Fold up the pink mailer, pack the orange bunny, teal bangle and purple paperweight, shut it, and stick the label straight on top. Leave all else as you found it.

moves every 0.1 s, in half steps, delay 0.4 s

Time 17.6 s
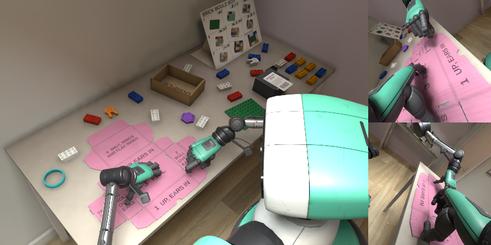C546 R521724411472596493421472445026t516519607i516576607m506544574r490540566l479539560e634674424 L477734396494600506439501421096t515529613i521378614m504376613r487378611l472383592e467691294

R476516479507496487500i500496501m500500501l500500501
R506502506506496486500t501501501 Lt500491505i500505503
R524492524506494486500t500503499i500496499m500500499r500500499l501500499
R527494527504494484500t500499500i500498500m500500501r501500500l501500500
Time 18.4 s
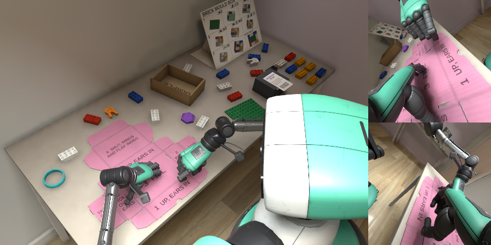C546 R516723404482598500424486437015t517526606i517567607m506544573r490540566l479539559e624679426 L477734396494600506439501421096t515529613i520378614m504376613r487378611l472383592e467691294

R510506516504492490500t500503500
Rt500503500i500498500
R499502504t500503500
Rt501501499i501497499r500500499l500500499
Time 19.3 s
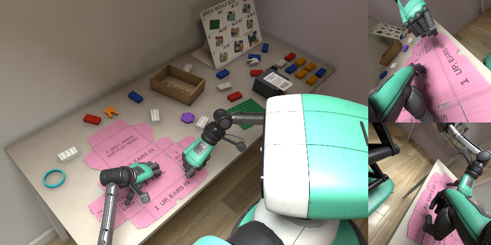C546 R522724408495600505429500430005t517533606i518561608m506544574r490540566l479539560e622676428 L477734396494600506439501421096t515529613i520378614m504376613r487378611l472383592e467691294

Rt500503500i501495499
Ri500496500
Rt500503500
Rt500504500
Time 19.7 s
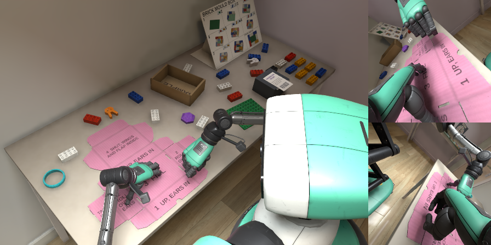C546 R522724408495600505429500430000t517535606i519557608m506544574r490540566l478539560e622676428 L477734397494600506439501421096t515529613i520378614m504376613r487378611l472383592e467691294

Rt500504500
Rt500501499i500498499r500500499
Rt501503498i501495498m500500497r500500497l500500497
Rt501502498i501496498
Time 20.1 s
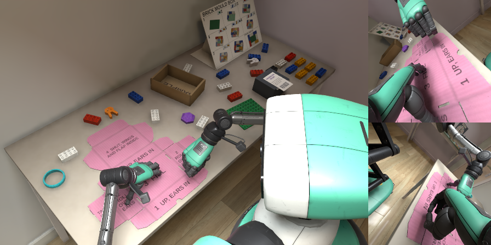C546 R522724408495600505429500430000t518538607i519552608m506543574r490540567l479539560e622676428 L477734397494600506439501421096t515529613i520378614m504376613r487378611l472383592e467691294

Rm500500497r500500497
Rt500502499m500500497r500500497l500501498
Rm500500497r500501498
Rr500501498l500501498
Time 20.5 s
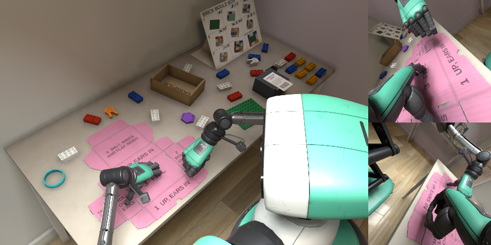C546 R522724408495600505429500430000t518540606i519551608m506543573r490540565l479539558e622676428 L477734397494600506439501421096t515529613i520378614m504376613r487378611l472383592e467691294

hold
Ri500498499
R494504506
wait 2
Rt500501498i500499498
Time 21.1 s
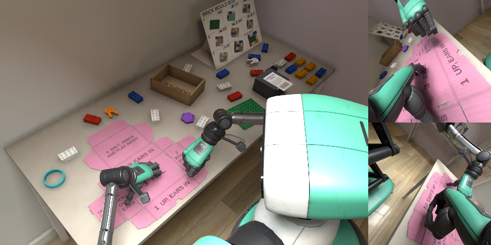C546 R522724408495600505429500430000t518540606i520551608m506544569r490541561l478540555e622676428 L477734397494600506439501421096t515529613i520378614m504376613r487378611l472383592e467691294

hold
Rt500501499
R500502508497502500500e504492504
R503502511496504501500
R506504514496506501500
R506504514496506501500
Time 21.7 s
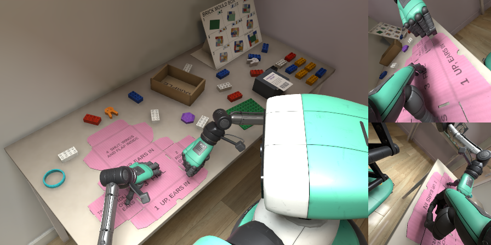C546 R521724409495600505429500430000t517539605i519551607m506544568r490541561l478540555e622677428 L477734397494600506439501421096t515529613i520378614m504376613r487378611l472383592e467691294

R504506516494508503500t500500499i500501500l500500501
R505506517494508503500t500501500i500502500m500500502r500500502l501499502
R507506518494508503500t500494501i499509501m500500505r499501503l500499504
R508504517493508504500t500493502i499509501m500500505r499501503l500499504
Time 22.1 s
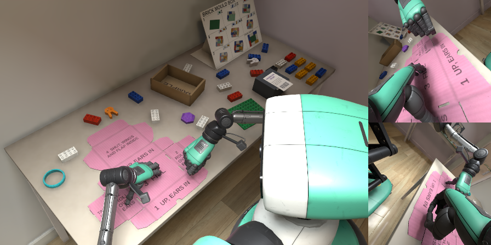C546 R523724410494600503427497432000t517539606i519551607m506544568r490541561l478540555e624675429 L477734397494600506439501421096t515529613i520378614m504376613r487378611l472383592e467692294

R507504518493508504500t500494501i499508501r500500502
R508504520493508504500t500496500m500500502r500500502
R508510523490510504500t500495501i499506500r500499501
R511516526489510506500t500494500i499504500r500499501
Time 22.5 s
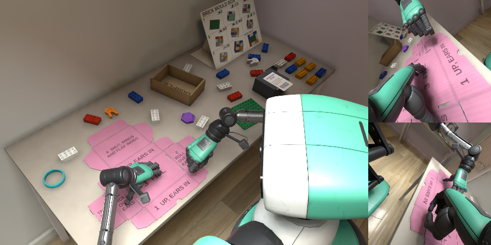C546 R525725414491600499422492437001t517535606i519558608m506543573r490541564l478539558e628673428 L477734397494600506439501421096t515529613i520378614m504376613r487378611l472383592e467692294

R510526524489510506500t500495500i499506500r500499501
R507532521491508506500t500491500i499509499
R503536514494506503500
R499536507t499495500i499505499
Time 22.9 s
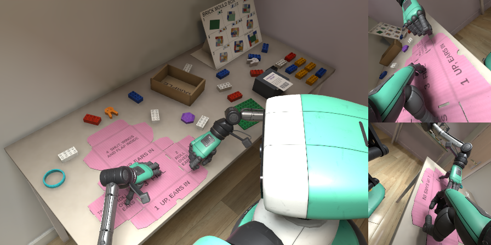C546 R527726417487599493419485444010t517529607i518565608m506543574r490541565l478539559e632671426 L477734397494600506439501421096t515529613i520378614m504376613r487378611l472383592e467692294

R492528497i500501500
R489514494
R487508490
R485506490
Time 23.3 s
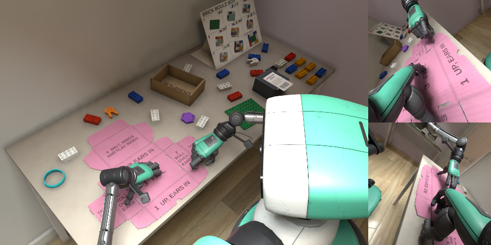C546 R528733420484598490417481448023t517521607i517573607m506543574r490540566l478539559e634673425 L477734397494600506439501421096t515529613i520378614m504376613r487378611l472383592e467692294

R487506493t501499500
R492506494499498501500
hold
Rt501501500
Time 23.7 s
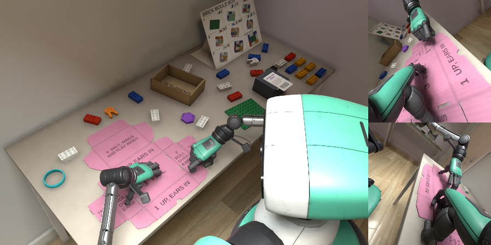C546 R526734418484598490417482448023t516521606i517573607m506543574r490540566l478539559e632675425 L477734396494600506439501421096t515529613i520378614m504376613r487378611l472383592e467692294

Rt501502500
R494498497
R493488496i500501500
R490478496t502502500
R487474493t502501499i500502500
R485474490
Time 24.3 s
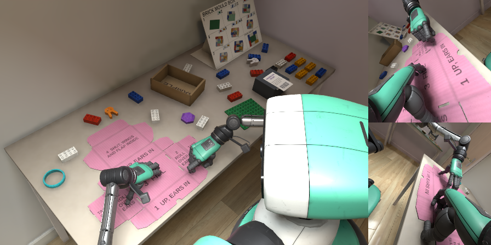C546 R526734418484598490417481447024t516519606i517573607m506543574r490540566l478539559e632675425 L477734397494600506439501421096t515529613i520379614m504377613r487378611l472383592e467692294

R483476489
R482476484t499501499i499502500
R479480481t499501499
R482488487
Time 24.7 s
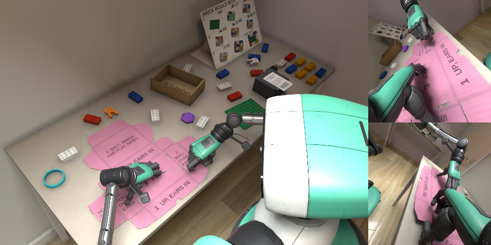C546 R525729417484598490417481447027t516517608i517574608m506543574r490540566l478539559e632674426 L477734397494600506439501421096t515529613i520379614m504377613r487378611l472383592e467692294

R487498493
Rt501502499
hold
hold
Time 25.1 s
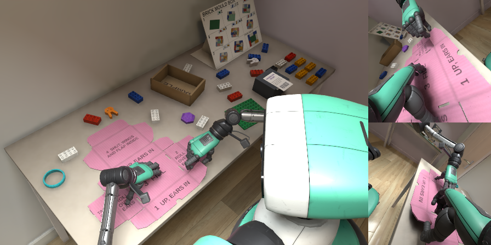C546 R523724415484598490417481447028t516517607i516576608m506543574r490540566l478539559e631673426 L477734397494600506439501421096t515529613i520379614m504377613r487378611l472383592e467692294

R501512504497502503500
R511518514494502506500
R518526521493500507500
R518528521493500510500
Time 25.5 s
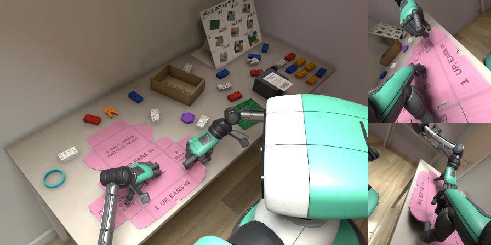C546 R522723415484598490417481447028t516517606i516577608m506543574r490540566l478539559e630673426 L477734397494600506439501421096t515529613i520379614m504377613r487378611l472383592e467692294

R514532517493500510500t500499500
R507536513493500510500
R494528500496500507500e497510494
R480512486i500499500e490508501
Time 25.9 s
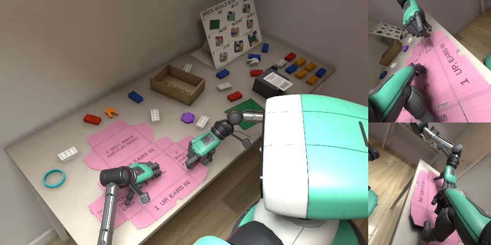C546 R525727417480597487418476448027t517519606i516577608m506543574r490540566l478539559e634673425 L477734396494600506439501421096t515529613i520378614m504376613r487378611l472383592e467692294

R475488477507500501500t499502500i500498500m500500499
R478468471516498502500t500504500i501495499m500500497r500500497l501500498
R476456470517498503500t500508499i501493498
R472458466514498506500i501493498m500500497r500500497l501501497
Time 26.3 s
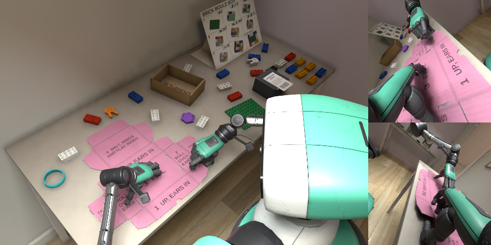C546 R526732418474595483420469449027t517518606i516577608m506543574r490540566l478539559e634675423 L477734396494600506439501421096t515529613i520378614m504376613r487378611l472383592e467691294

R466470463510494504500t501508498i501494498m500500497r500500497l501501497
R462486459506492500500t501504499i500498499m500500497r500500497
R459504459506492494500t501505499i500498499m500500497r500500497l500500498
R459518461506496492500t501502499m500500497r500500497l500500498
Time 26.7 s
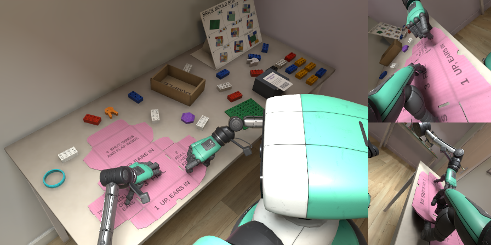C546 R522726413472596491421472446022t516521606i517572607m506543572r490540564l479539558e634673425 L477734397494600506439501421096t515529613i520378614m504376613r487378611l472383592e467692294

R480514483506496489500t501503500i500497501m500500497l500500498
R511500511506496486500t501501501i500499502m500501498r500501499l500501498
R527494527507494485500t500501501i500499502m500501500l500501500
R524494527507494485500t500502500i500498500m500500502r500501501l500500502
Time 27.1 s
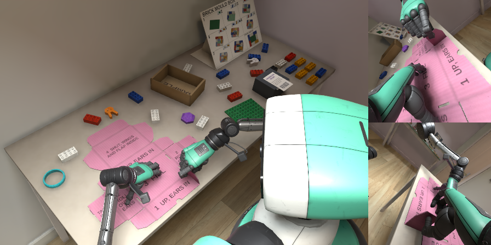C546 R513723403473596496424476440013t517528605i518567605m506543568r490540560l479540555e625679426 L477734397494600506439501421096t515529613i520378614m504376613r487378611l472383592e467692294

R518500521504492484500t500503500i500497500r500501502
R515504519503492486500t500504499i500496499r500500502
R514506517504492487500t501504499i501496499m500500501
R514506520504492487500t501504499i501496499
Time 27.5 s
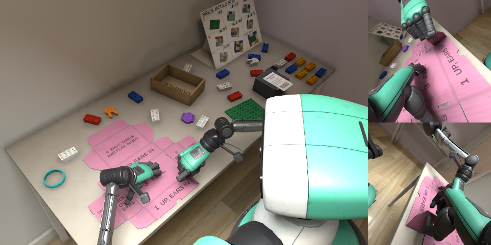C546 R515723403481598500424486437011t517529605i518565606m506544566r490541559l478541553e624678427 L477734397494600506439501421096t515529613i520378614m504376613r487378611l472383592e467692294

R510504516504492490500t501504499i501496499
R503502509501496496500t500504499i500496499r500500499
Rt500505499i500496500m500500499r500501499l501500499
R497502503t500505498i500496499m500500498r500501498
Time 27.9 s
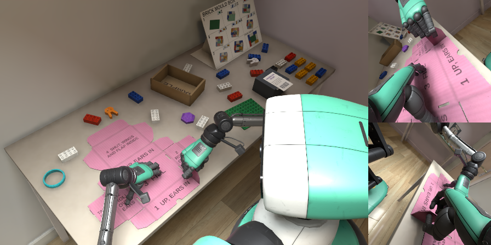C546 R520723407491600503426496433005t517533605i518561606m506544568r490541561l478540555e623676428 L477734397494600506439501421096t515529613i520378614m504376613r487378611l472383592e467692294

Rt501506498i501495499
Rt501506498i501495498
Rt501506498i501494498
Rt500507497i501493497
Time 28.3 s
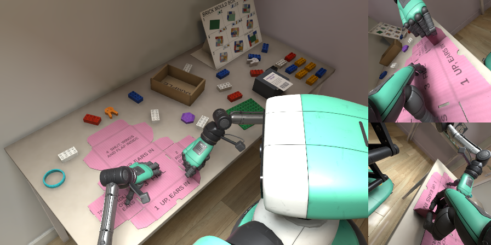C546 R521724409495600505429500430000t518537604i519557605m506544568r490541560l478540555e622676429 L477734397494600506439501421096t515529613i520378614m504376613r487378611l472383592e467692294

Rt500508497i501492497
Rt501509496i502491496
Rt501510495i502490495
Rt501511494i502489494l500500499
Rt501512493i500488493
hold
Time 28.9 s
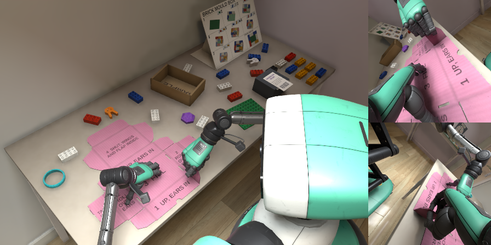C546 R521724409495600505429499430000t518540604i519555606m507544566r490542559l479540554e622676429 L477734397494600506439501421096t515529613i520378614m504376613r487378611l472383592e467692294

Rt502513493i502487492m500501499r499500499l500501499
hold
Rt502514492i502486491
R490500513496500496500
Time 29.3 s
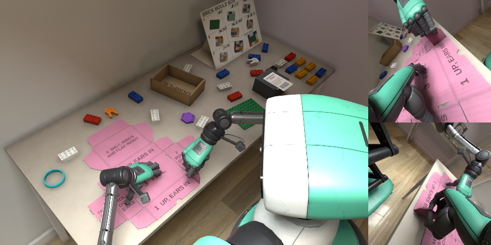C546 R521723408495600505428499430000t518540605i520555607m506544566r490542559l479540553e622676429 L477734396494600506439501421096t515529613i520378614m504376613r487378611l472383592e467692294

R479492524492500491500t503515491i503485490m500500499r500501499
R469490534489502489500
R466496539487502487500t502516489i503484489m500500498l500500499
R464502541487500487500
R464506541489500489500t502518488r500500499
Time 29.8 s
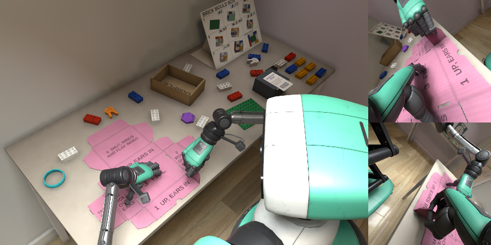C546 R521723409496600503429499430000t517540605i519555607m506545566r490542558l478541553e621676429 L477734396494600506439501421096t514529613i520378614m504376613r487378611l472383592e467692294

R463514539489500489500i503483488
R464522538489500489500
R469528534490500487500
R471532531489500489500
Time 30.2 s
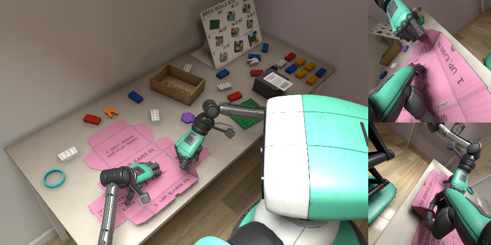C546 R516721414504600494428499430000t519540605i520554607m507545564r490543557l478541552e611678430 L477734396494600506439501421096t514529613i520378614m503376613r487378611l472383592e467692294

R486520517492500491500
R506500500
R519488487e527490507
R521484485
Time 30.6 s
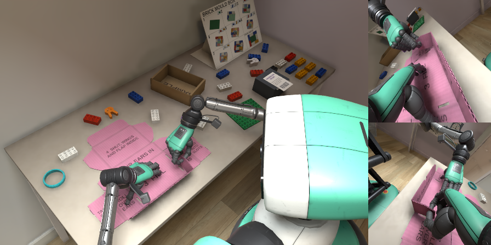C546 R509724421514598485428500430000t519540605i519554607m507545563r490542557l478541552e597680430 L477734396494600506439501421096t514529613i520378614m504376613r487378611l472383592e467692294

R516490490
R506498497
hold
Rt501516489i503484489m500500499r500501499l500501499
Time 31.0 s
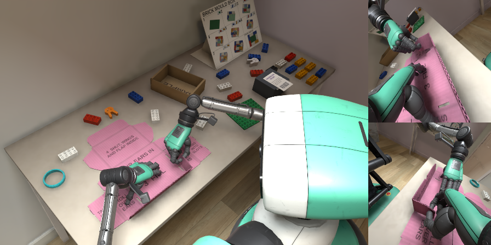C546 R510724421516597483428500430000t519540605i519554607m507545563r490542557l478541552e598679430 L477734397494600506439501421096t515529613i520378614m504376613r487378611l472383592e467692294

Rt500508496i501492496
Rt500499500i500500501m500500501r500499500l500500501
Ri500501500m500500501r500499501l500499501
Rt500498500i500502500
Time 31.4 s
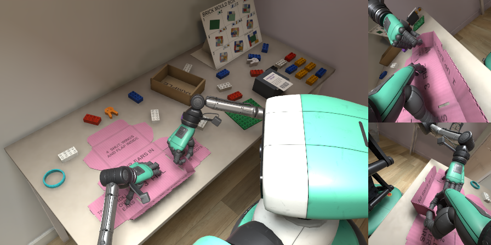C546 R513722419516597483428500430000t519540606i519554607m507545563r490543556l478542551e601678431 L477734397494600506439501421096t515529613i520378614m504376613r487378611l472383592e467692294

Rt500498500i500503500
Rt500496500i500504500
Rt499493500i499506500m500499504r500500503l501500501
Rm500499507r500499504l502498503
Rt498496500m500499507r500499503l501498504
Rm500500506r500497504l501498504
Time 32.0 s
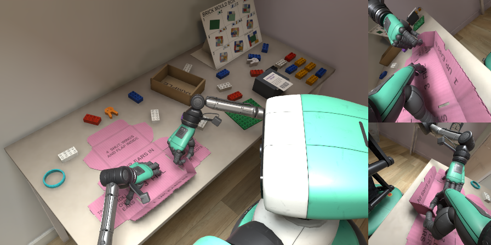C546 R513722419516597483428500430000t520538606i519556607m507545564r490542557l477541552e601678431 L477734397494600506439501421096t515529613i520378614m504376613r487378611l472383592e467692294

R500486506t499497500i500503500m500500504r500498504l501499503
R503464509t500498500i500501500l500500502
R506464514500502500500t499494500i499505500l500500502
R508480520500502503500t500498500i500501500r500501501
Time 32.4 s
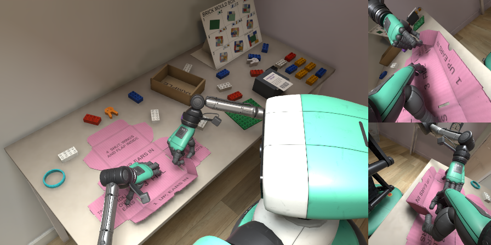C546 R513722419516597483428500430006t519532606i518562607m507543570r490541561l479539554e601678431 L477734397494600506439501421096t515529613i520378614m504376613r487378611l472383592e467692294

R507496538501506513500t499494500i499507500m500500501r500501501l500500502
R502506554504512524500t500498500i500502500r500501501
R495512566505518528500t499494501i499506500
R487514572505520528500r500500501
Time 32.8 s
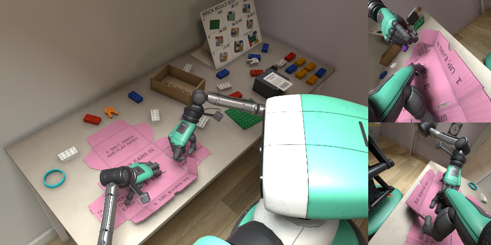C546 R514716420516597483428500431012t517528606i517566608m507543574r490539564l479539558e603676432 L477734397494600506439501421096t515529613i520378614m504376613r487378611l472383592e467692294

R468522573505518523500
R453530572503514514500t500499500
R441538569501512510500i500501500
R437544570501510507500
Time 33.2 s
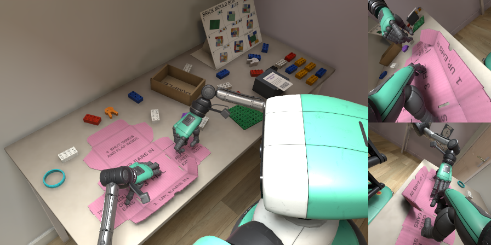C546 R514716430500599485423491436017t517524606i517569608m507543574r490540565l478539560e609676431 L477734397494600506439501421096t515529613i520378614m504376613r487378611l472383592e467692294

R447550557501506504500
R461550538501504501500
R479536521
hold
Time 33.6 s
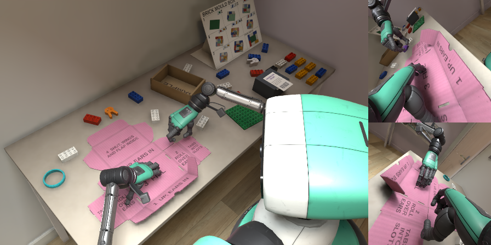C546 R504723446485598488418481446022t517521607i517573608m507543574r490540566l478539560e599680430 L477734397494600506439501421096t515529613i520378614m504376613r487378611l472383592e467692294

hold
hold
R494514497
R492524494e496500499
